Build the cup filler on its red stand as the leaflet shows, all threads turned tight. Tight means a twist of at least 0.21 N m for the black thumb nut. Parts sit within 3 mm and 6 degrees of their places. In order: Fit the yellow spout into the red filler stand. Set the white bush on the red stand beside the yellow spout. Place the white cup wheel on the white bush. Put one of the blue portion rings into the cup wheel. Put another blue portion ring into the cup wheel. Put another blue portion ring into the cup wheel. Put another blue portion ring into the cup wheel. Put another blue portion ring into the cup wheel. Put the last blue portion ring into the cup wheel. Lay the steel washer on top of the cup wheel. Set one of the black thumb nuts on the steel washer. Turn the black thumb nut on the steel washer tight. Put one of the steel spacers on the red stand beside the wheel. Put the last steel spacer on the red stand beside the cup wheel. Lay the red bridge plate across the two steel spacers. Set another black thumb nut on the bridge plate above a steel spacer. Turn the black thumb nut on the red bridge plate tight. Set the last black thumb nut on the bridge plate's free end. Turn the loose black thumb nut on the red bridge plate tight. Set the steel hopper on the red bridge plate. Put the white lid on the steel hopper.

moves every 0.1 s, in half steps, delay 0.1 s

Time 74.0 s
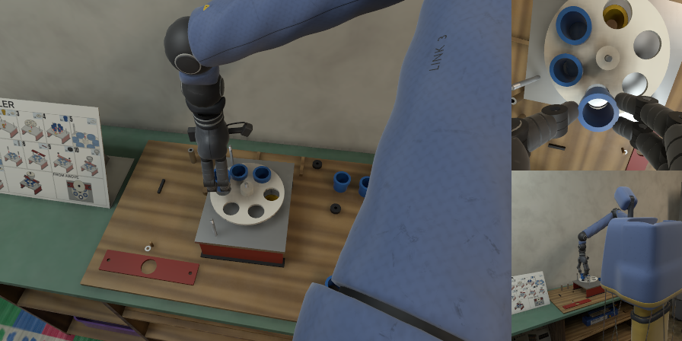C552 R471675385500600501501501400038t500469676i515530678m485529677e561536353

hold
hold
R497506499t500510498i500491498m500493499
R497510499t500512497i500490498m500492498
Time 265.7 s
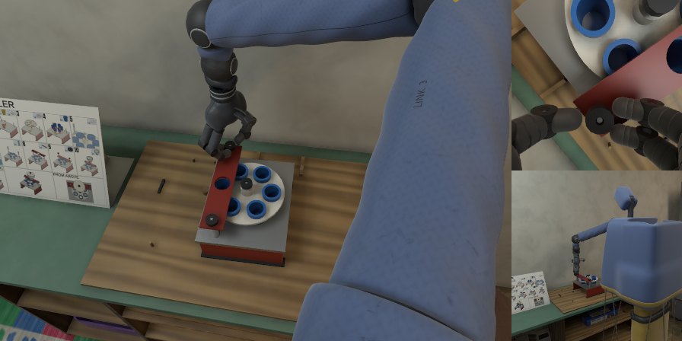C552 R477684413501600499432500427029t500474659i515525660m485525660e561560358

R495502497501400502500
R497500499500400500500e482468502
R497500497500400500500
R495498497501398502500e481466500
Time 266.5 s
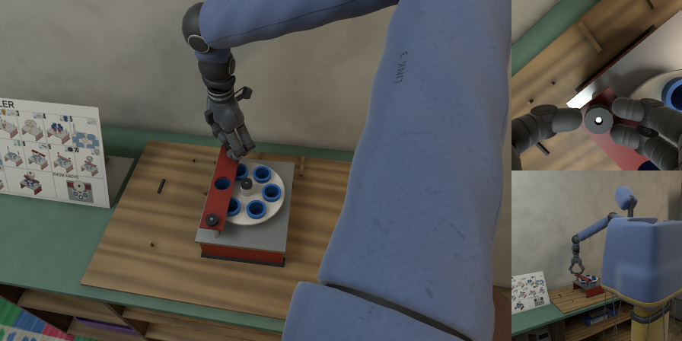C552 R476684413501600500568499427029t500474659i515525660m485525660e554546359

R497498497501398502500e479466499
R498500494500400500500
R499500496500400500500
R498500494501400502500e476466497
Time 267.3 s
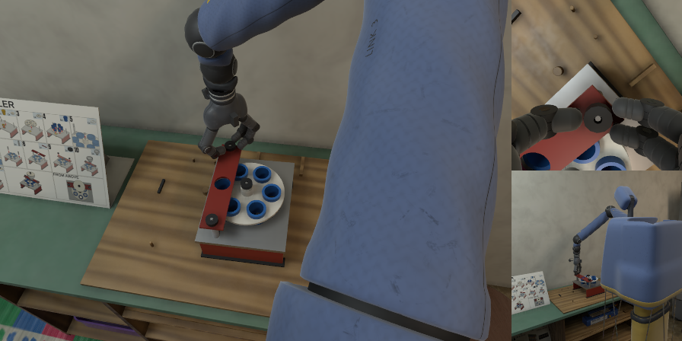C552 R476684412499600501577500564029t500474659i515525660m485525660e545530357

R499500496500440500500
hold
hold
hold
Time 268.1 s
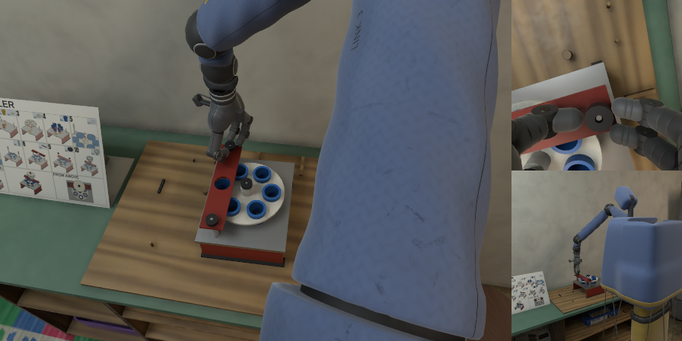C552 R476684412499600501550499587028t500474658i515524660m485525660e541526357

Rt500499500i500499500m500499500
R497502499500506500500t500503498i500496498m500496498
R497502499500516500500t500509494i500492495m500492495
R497500499500548500500t500514492i500489494m500489494
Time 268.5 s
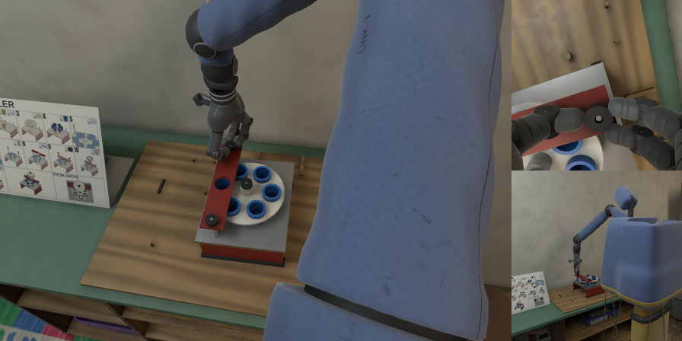C552 R476684412499600501553500585021t500477658i515521660m485520660e543528357

R496500499499582498500t500511494m500492496
R496498501499598498500t500511495i500490496m500492497
R496498501500600500500t500510496i500491497m500493498
R498498501502600499500m500494498e522534503
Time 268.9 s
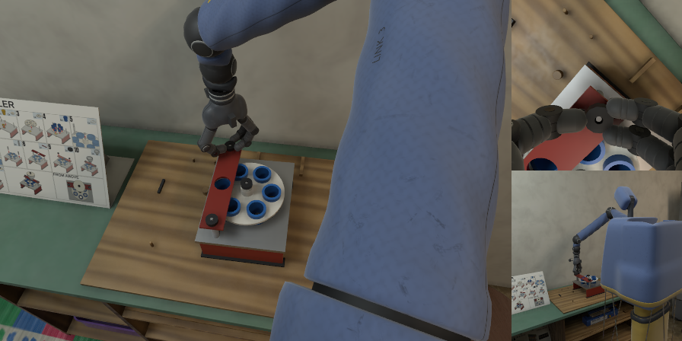C552 R475684412500600500592500540017t500479657i515519659m485517658e547534358

R498500501501602497500t500509496i500493497m500495498
R497500503499602498500t500507497i500494498m500497499
R499500503500600500500t500505498i500495498m500497499
R501500502500600500500t500504498i500496498m500498499e516534503
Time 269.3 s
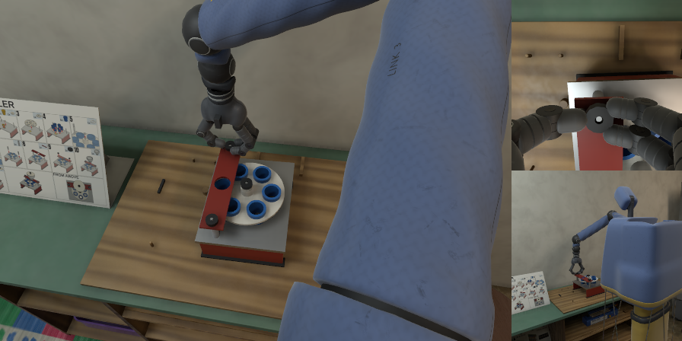C552 R475684412500600501594500466017t500479658i515519660m485518659e552541358

R501500502499602498500m500498499
R501500502499602498500t500503498i500497498
R500502500499602498500e515532501
R500500500499602498500
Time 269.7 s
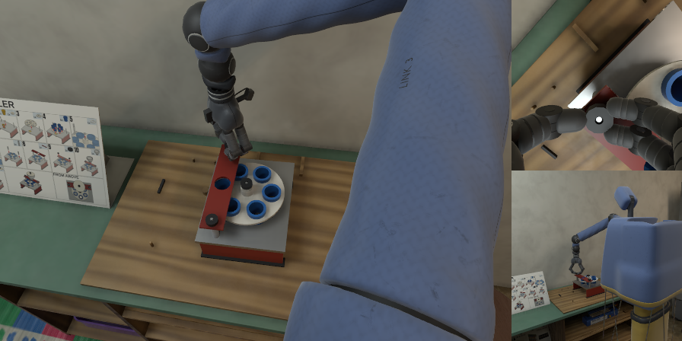C552 R476684413501600500553500415018t500478658i515519660m485519660e556549359

R500500500501600497500t500504499i500496498
R500500500502600499500m500496499
R499500498500600500500e513532500
R499500498499600498500t500504498
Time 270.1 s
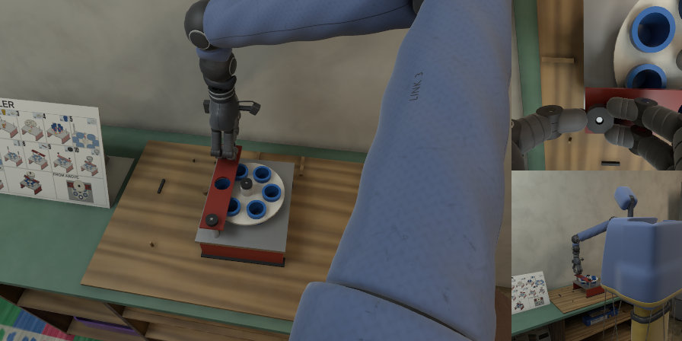C552 R476684413501600500471500404018t500479658i515519660m485519660e560556359

R499502498499600498500
R499500496500600500500t500503498e512528498
R499500496500598500500
R499502496499594498500
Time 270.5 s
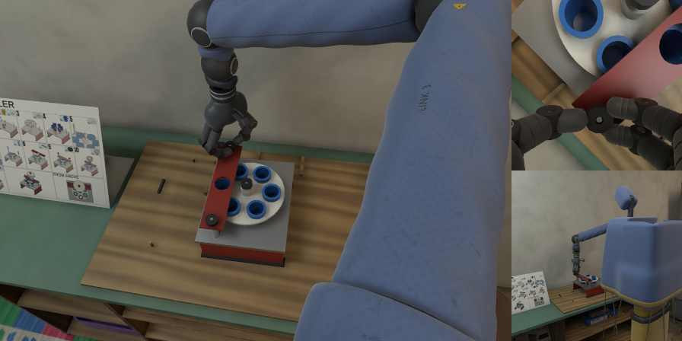C552 R477684413500600499418500443018t500479658i515519660m485519660e563563358

R499500496499596498500m500497499e504528501
R497500497499598498500
R497500497500596500500
R497500497500596500500e510524497
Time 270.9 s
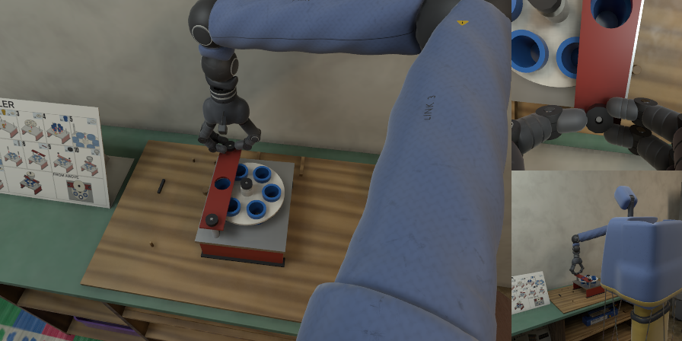C552 R477684412500600499402500520018t500478658i515519660m485519660e565568358

R497500497499596498500
R495500497499596498500
R495500497502596499500e503522497
R495500497502596499500
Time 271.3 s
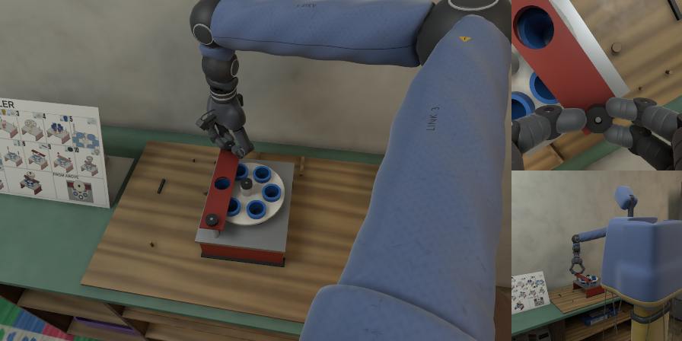C552 R477684412499600499440500580018t500478658i515518660m485518660e566574357

R495500497500596500500
R495500497498596501500e498518501
R495500497499572498500
R496500499499534498500
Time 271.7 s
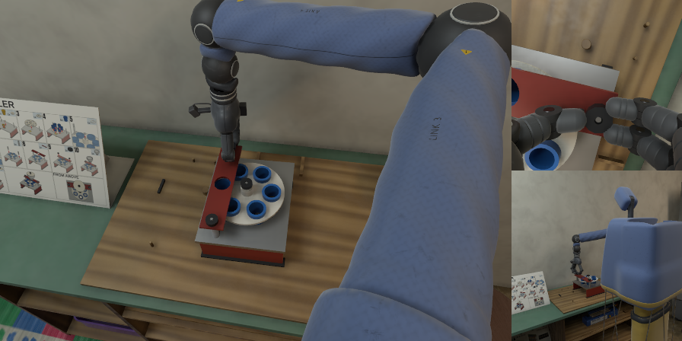C552 R476684412499600500506500600018t500478658i515518660m485518660e568579357

Rt500506498i500496499m500496499
hold
Rt500505498i500497499
Rt500502499i500499499m500499499
R497502497500496500500t500500499i500500499m500501500e501486502
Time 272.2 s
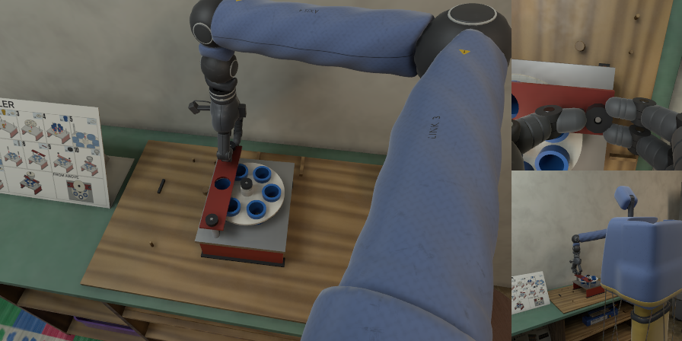C552 R476684412499600500514500599018t500478658i515518660m485518660e567579357

R497502497500492500500t500498500i500502500m500502500e501474502
R497500497500488500500t500497500i500503500m500503500e494474502
R497500499500464500500t500496500i500504500m500504500e494472502
R499500498500430500500m500504500
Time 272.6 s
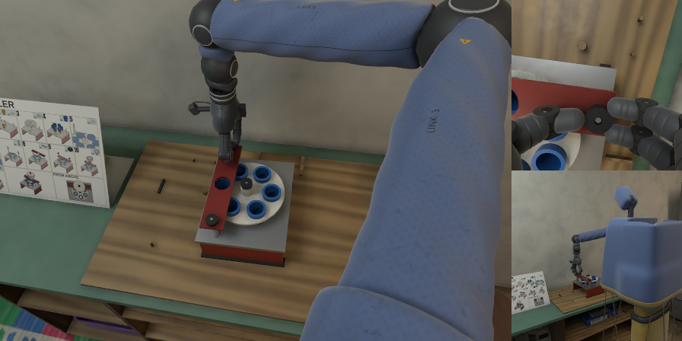C552 R476684412499600500506500600022t500475658i515520660m485520660e567575357

R499498498501410502500m500504500
R499502498501404502500i500502500e496476501
R501500497500404500500i500502500
R500498500500404500500
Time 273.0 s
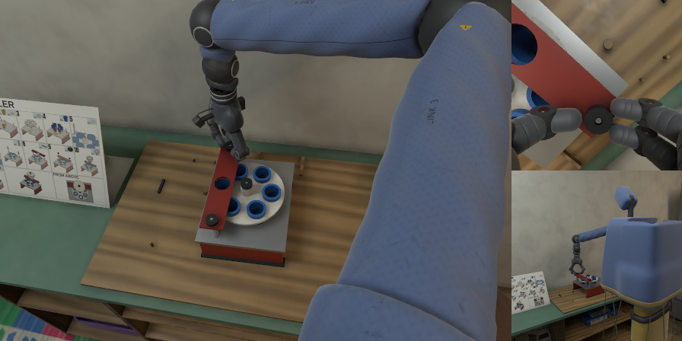C552 R476684412499600500443500582028t500473658i515523660m485524660e566570357

R499504498500404500500t500500501
R500500500500406500500e492470501
R500500500500404500500
R498498501500404500500
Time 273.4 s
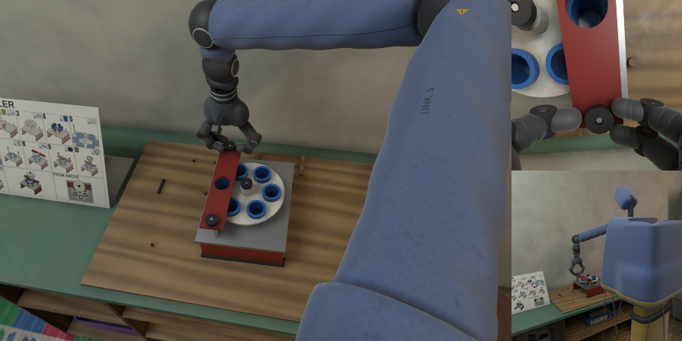C552 R477684412500600499403500524029t500473659i515525660m485525660e564564358

R498498501501404502500e486472502
R497502499501404502500
R497500499500400500500
R497500499500400500500e478470505
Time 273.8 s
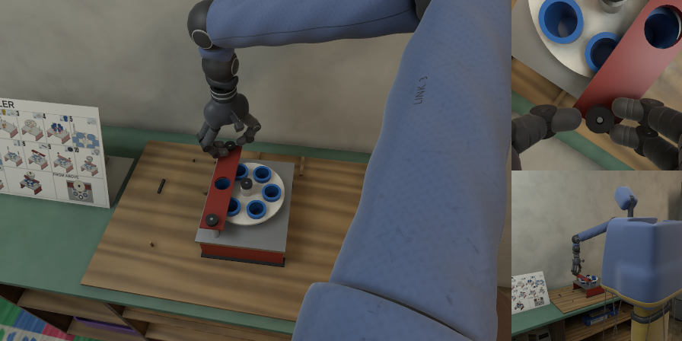C552 R477684413500600499412500453029t500473659i515525660m485525660e561558358

R496500499500406500500e488478502
R496498499500412500500
R497502499501412502500
R497500499501406502500
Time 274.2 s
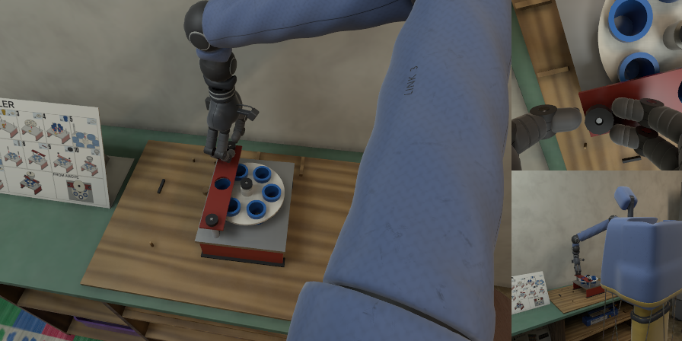C552 R476684413501600499463500407029t500473659i515525660m485525660e558553359

R497500497500402500500
R495498497500400500500e477466501
R495500497500400500500
R497500497501400502500
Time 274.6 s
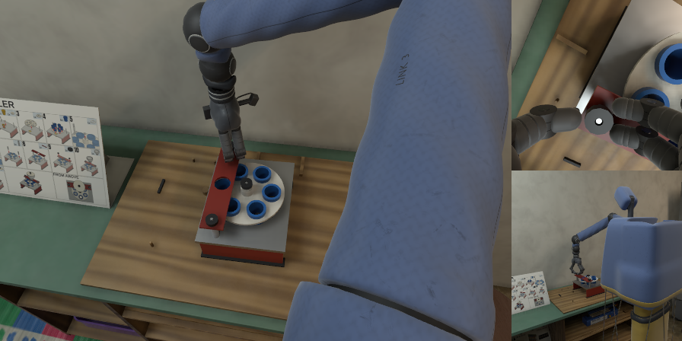C552 R476684413501600500526499403029t500473659i515525660m485525660e555547359

R496500495501400502500e480466498
R497498497501400502500
R497500497500400500500
R499500496500400500500e474464498
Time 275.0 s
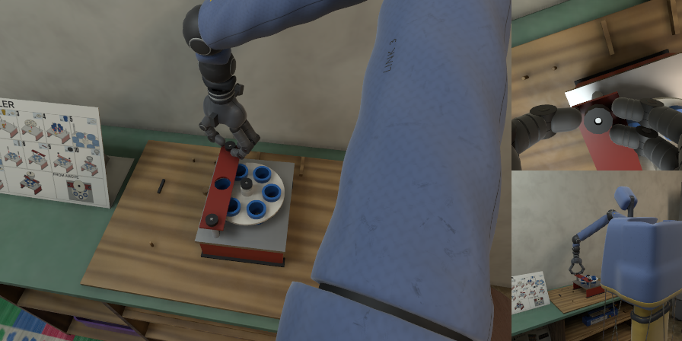C552 R476684413501600501585500447029t500473659i515525660m485525660e551539358

R498500494500400500500
R498498494501398502500
R500502494501398502500
R501500497501400502500e467464496
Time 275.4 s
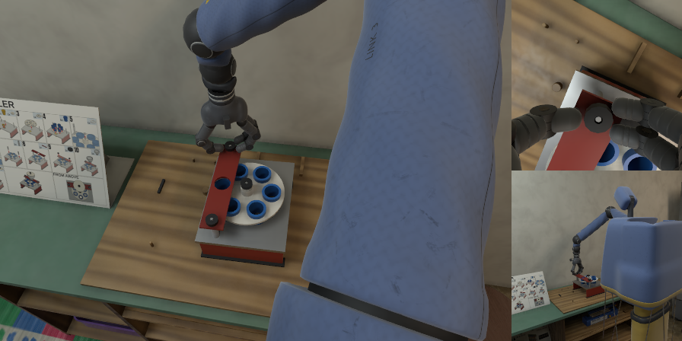C552 R476684412500600501595500530029t500473659i515525660m485525660e545532358

R501500496498400501500
R499498496500404500500
R499500498500436500500
hold
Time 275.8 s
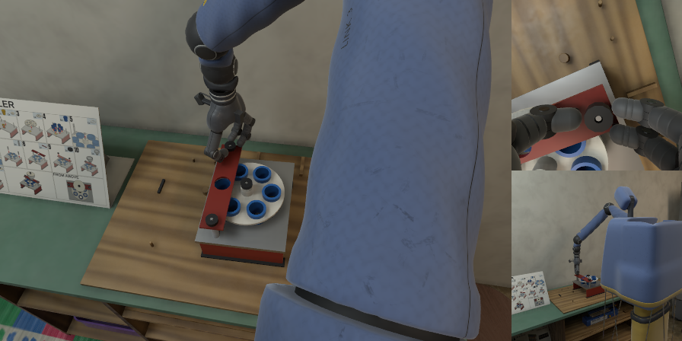C552 R476684412500600501553500585029t500473659i515525660m485525660e538524357

hold
hold
R495500497t500499500i500502500m500502500e508510504
R493502498500500500500e512516504
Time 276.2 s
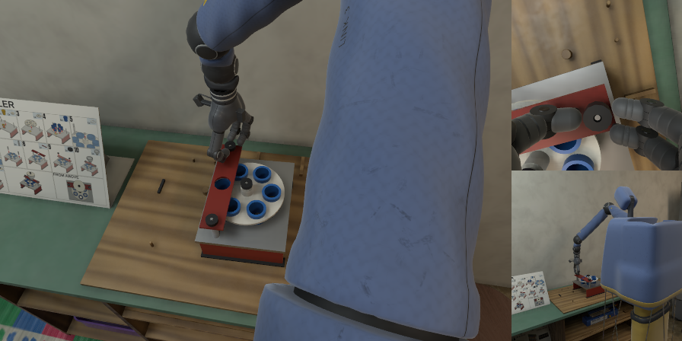C552 R476684412500600500549500587029t500473659i515525660m485525660e537523356

Re508514504
Rt500499500
hold
R497498497
hold
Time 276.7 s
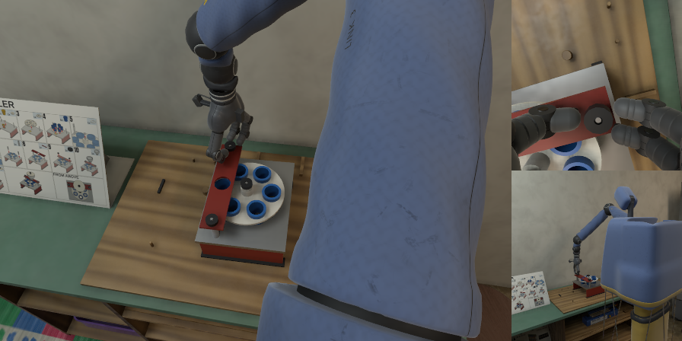C552 R476684412499600500549500587032t500472659i515526660m485527660e539525357

hold
Rt500506500i500495500m500495500e507510502
Re513514502
R497502499500502500500
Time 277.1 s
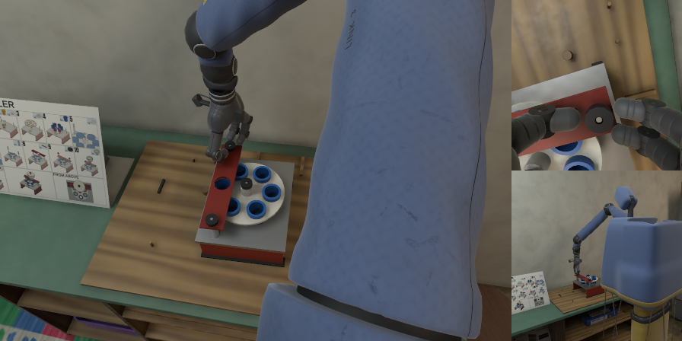C552 R475684412499600500549500587031t500473659i515526660m485526660e540525357

R497502499500504500500t500503500i500495500m500495500
R497500499500506500500t500500498i500499499m500499499
R497500499500514500500t500506496i500495497m500495497
R497502499502548499500t500511493i500491495m500491495
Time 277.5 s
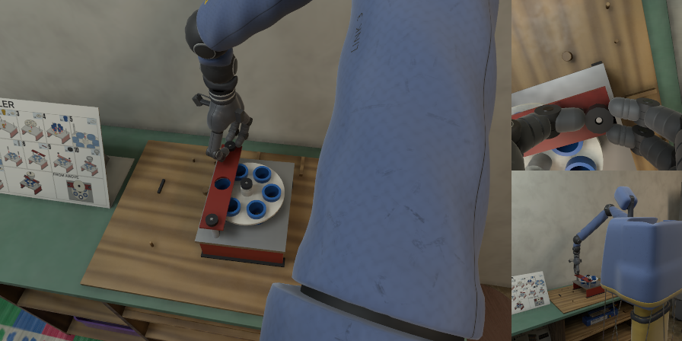C552 R475684412499600500552500586022t500477659i515521660m485521660e541527357

R496500499501582497500t500512493i500490495m500490495
R496500499499598498500t500513494i500489496m500489496
R496500501500600500500
R496498501502602499500t500512495
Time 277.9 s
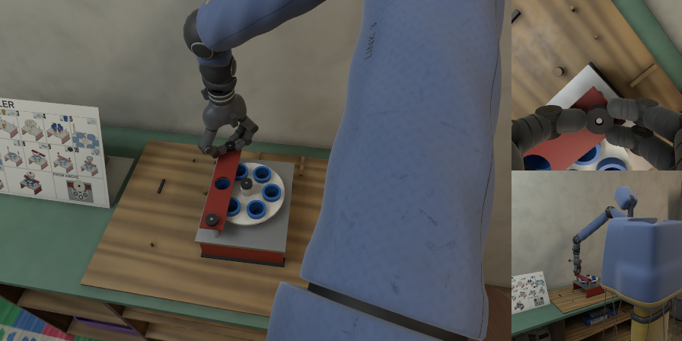C552 R475684412500600501587500549019t500479657i515520658m485520658e546533358

R496500501499602498500e518534505
R496500501499602498500t500510495i500491496m500491496
R496500501499600498500t500509496i500492497
R498500501499600498500t500507497i500493497m500492497
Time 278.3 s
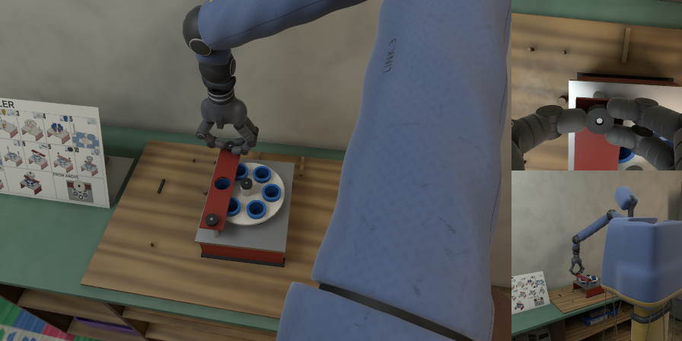C552 R475684412500600501599500484018t500479657i515519659m485520659e551540358

R498500501502600499500m500493497e516534503
R498500501501600497500t500507497
R497502499499602498500i500493497
R498502501500600500500t500506497i500494497e513534502
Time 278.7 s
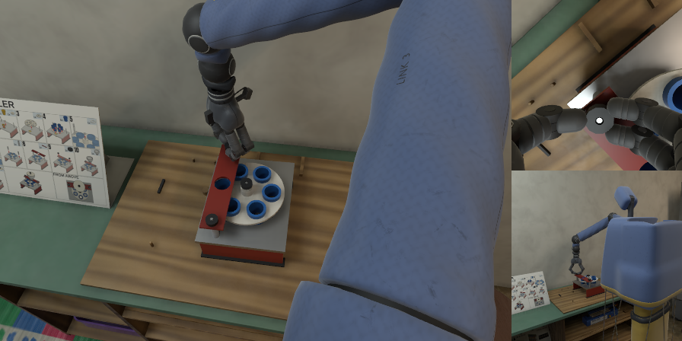C552 R476684413501600500553500415019t500479658i515520660m485520660e555548359

R497502499500600500500
R497500499499600498500
R497502499499602498500
R497500499499600498500e507532502
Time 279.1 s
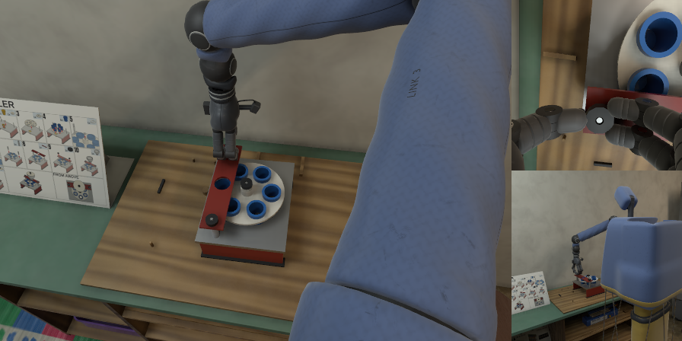C552 R476684413501600500489500401019t500479658i515520660m485520660e559556359

R497500497499600498500
R495500497501598497500e510524499
R495500497502596499500
R495500497500596500500
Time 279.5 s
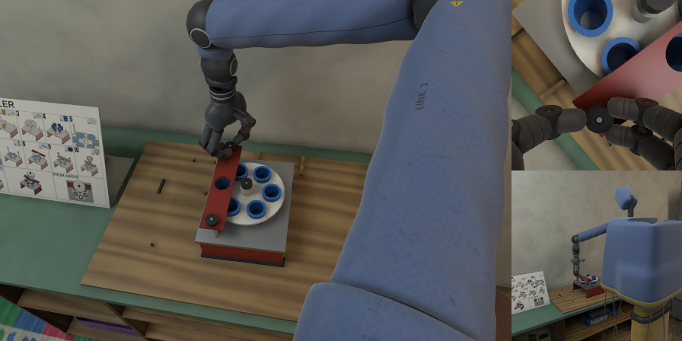C552 R477684413500600499418500442019t500478658i515520660m485520659e562562358

R495500497499596498500e508524499
R495502497499596498500
R495500497500596500500
R495500497500596500500e508522498
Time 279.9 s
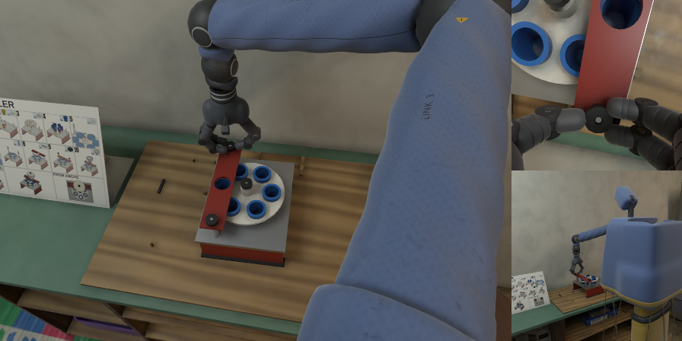C552 R477684412500600499401500511019t500478658i515519659m485519659e564568358

R495500497499596498500
R493500498499596498500
R493500498500596500500
R493500498500596500500e504522499
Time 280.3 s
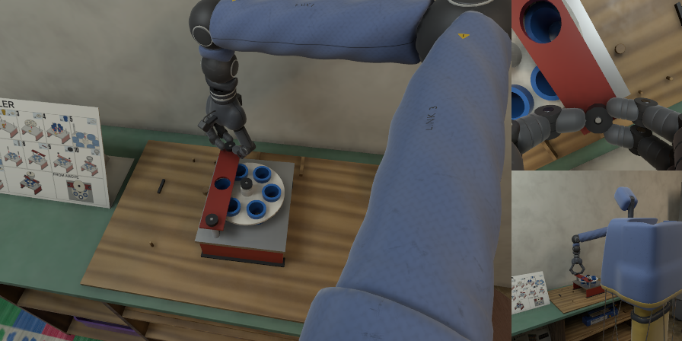C552 R477684412500600499427500568019t500477658i515519659m485519659e566574358

R493500498500596500500
R491500499500594500500
R491500499500572500500e499514503
R493500498501532497500
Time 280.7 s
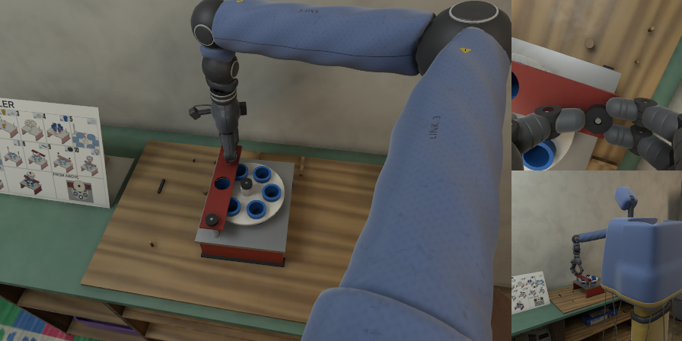C552 R476684412499600500499500600019t500477658i515519659m485519659e568579357

hold
hold
Rm500495498
Rt500503499i500498499m500498499e497490503
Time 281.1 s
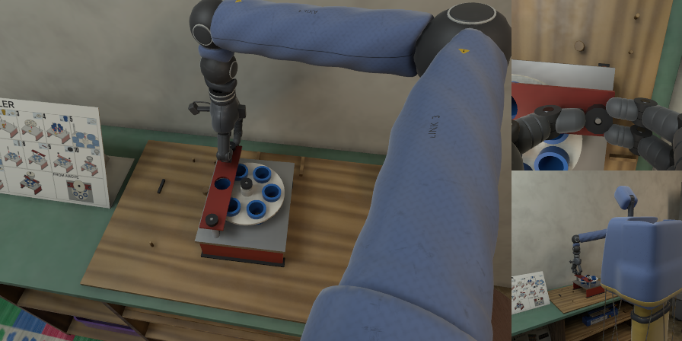C552 R476684412500600500514500599019t500477658i515519659m485519659e567579357

R493500498500496500500t500499500i500501500m500500501e497480503
R493500498500490500500t500498500i500502500m500501500e497476503
R496500499500478500500t500497500i500503500m500503500e492474502
R495502497500448500500t500497500i500503500
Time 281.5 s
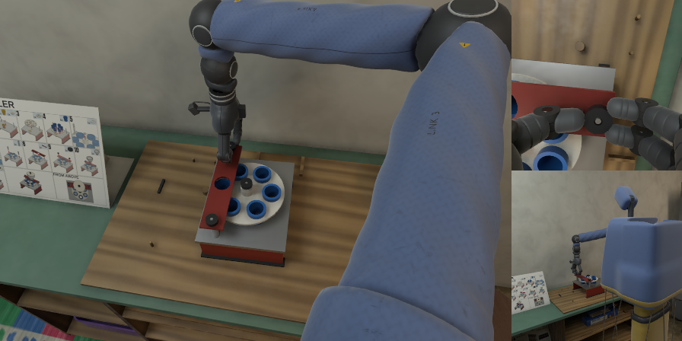C552 R476684412499600500511500599022t500476658i515520659m485520660e567576357

R499500496500420500500m500503500e496480501
R499498498501406502500t500499500
R501502497500404500500i500502500e492474502
R501504497500404500500m500501500
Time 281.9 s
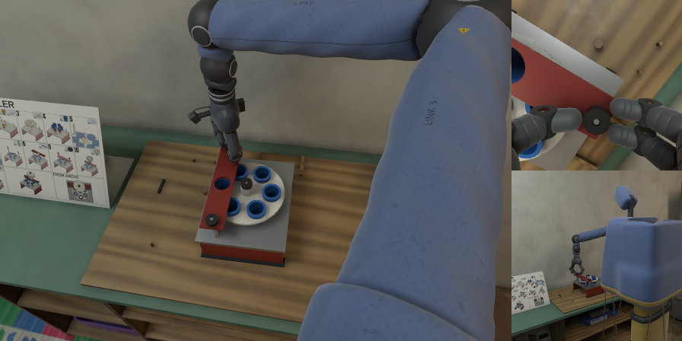C552 R476684412499600500460499592027t500473658i515523659m485523660e566571358

R498496501500404500500m500501500e489472504
R500500500500402500500
R498500501500404500500m500501500e488468502
R499502498498406501500
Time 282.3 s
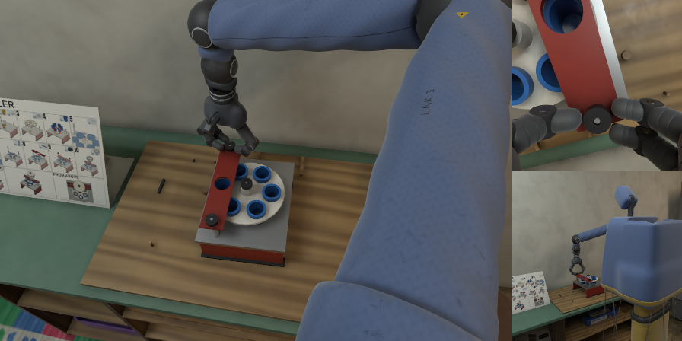C552 R476684412500600499413500550029t500473658i515524660m485524660e564565358

R498498501500404500500
R498498501500404500500e486470502
R497500499500402500500
R497500499501402502500e484466501
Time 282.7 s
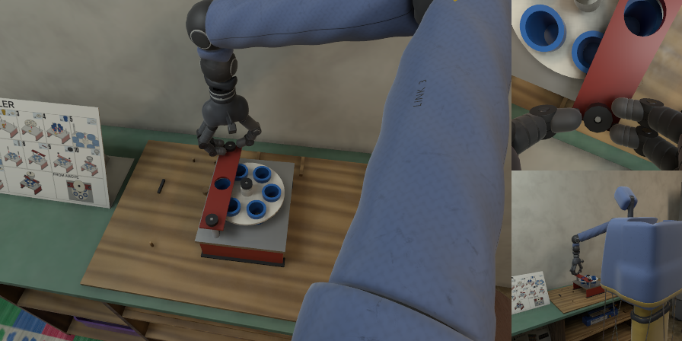C552 R476684413500600499402500480029t500473658i515524660m485525660e561559359

R497502499501402502500e488480502
R498498501500410500500
R497500499500414500500
R496500499500410500500
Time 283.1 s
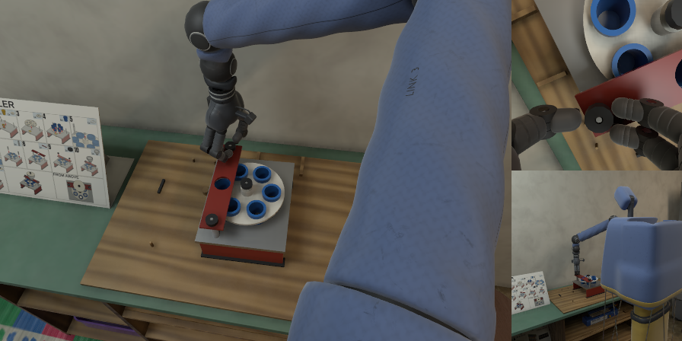C552 R476684413501600499447500415029t500473658i515524660m485525660e558553359

R495500497500404500500
R495500497501400502500
R497500497501400502500e481468500
R497500497500400500500
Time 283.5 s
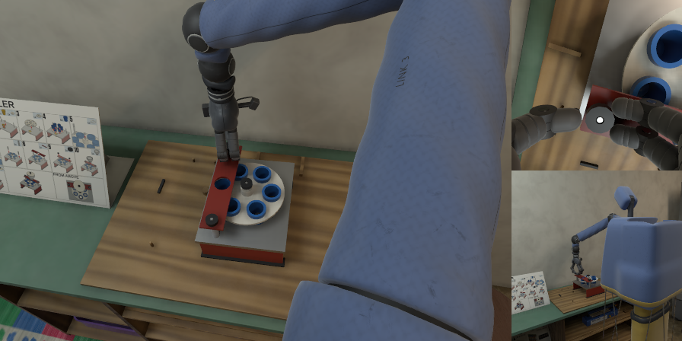C552 R476684413501600500515500401029t500473658i515524660m485525660e555548359

R495500497500400500500
R497500497501400502500e479468499
R499498496501400502500
R498498494501400502500
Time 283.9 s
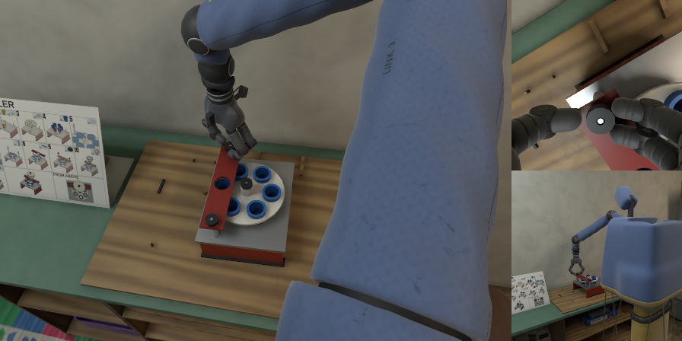C552 R475684413501600500579500439029t500473658i515524660m485525660e550540359

R498500494500400500500e472468499
R499500496500402500500
R499500496501400502500e470466497
R499500496501398502500
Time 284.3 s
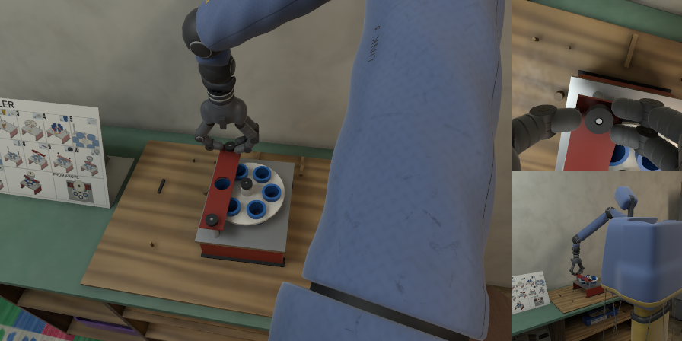C552 R475684412500600501600499509029t500473658i515524660m485525660e545532358

R501500496500400500500
R501500496500400500500
R499500496500416500500e467470496
R499500496500454500500
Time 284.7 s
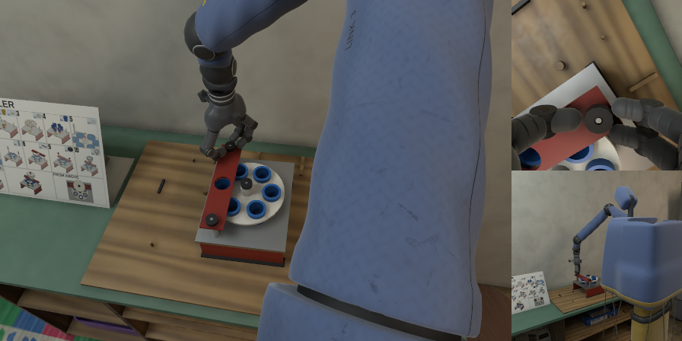C552 R476684412500600501566499575029t500473658i515524660m485525660e538525357

hold
R499500498
hold
Rt500505500i500496500m500495500
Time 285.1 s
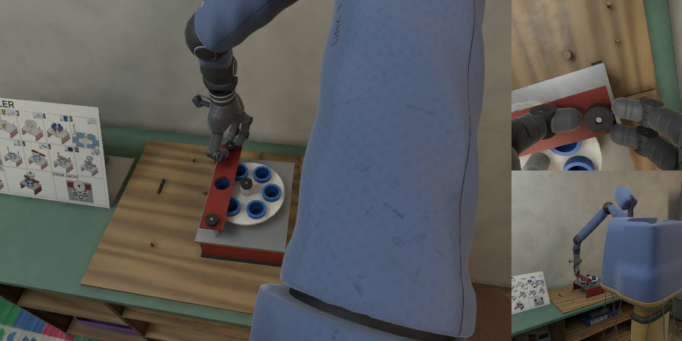C552 R476684412500600501549499587029t500473658i515524660m485525660e536522356

Re511514503
Ri500496500
R497502499500502500500t500503500i500497500m500497500
R497500499500504500500t500499500i500499500m500499500
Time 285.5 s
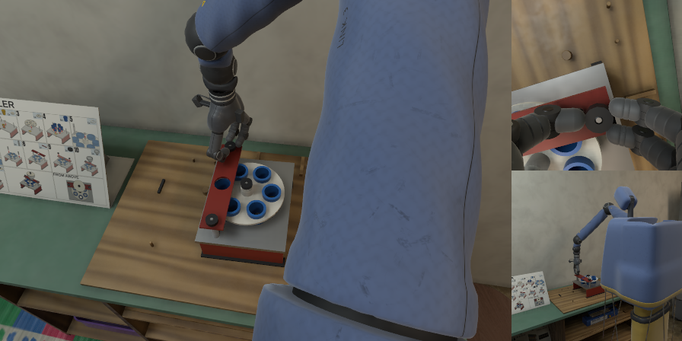C552 R476684412500600501550499587021t500477658i515521660m485521660e537523357

R497500497500508500500t500504497i500496498m500496498
R497502497500524500500t500508495i500493496m500493496
R496502499500558500500t500508496i500493497
R496500499500588500500t500508498i500493498m500493498
